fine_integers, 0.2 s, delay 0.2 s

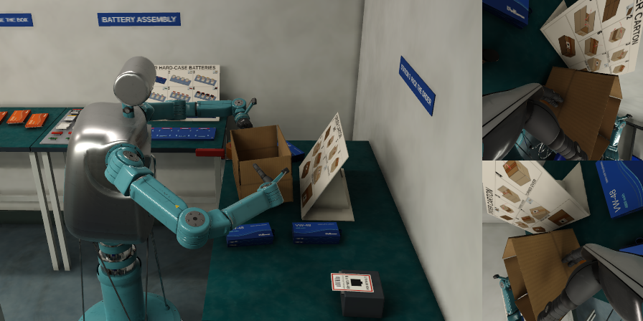R 549 -103 182, -24 95 17, 45 27 -85, 96, tips 15 -12 123, 23 103 125, 2 108 125. L 553 242 182, -26 -95 18, -44 28 85, 96, tips 15 12 123, 23 -104 124, 3 -105 125. Base. Camera 258 -1725 1066, 12 89 -45, 99 -14 -1
54947,-10317,18192,-12952,-5286,-2311,9600,1502,-1191,12304,2290,10324,12490,243,10801,12476,55274,24239,18160,12873,-5363,2130,9600,1517,1235,12288,2271,-10367,12431,317,-10533,12546,0,0,0

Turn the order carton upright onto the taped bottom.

55060,-9644,15369,-12823,-4795,-1802,9600,1524,-1273,12249,2147,9586,12630,553,10691,12588,55350,23574,15276,12799,-4922,1666,9600,1520,1251,12283,2084,-9229,12704,515,-10686,12541,-5,-8,-1
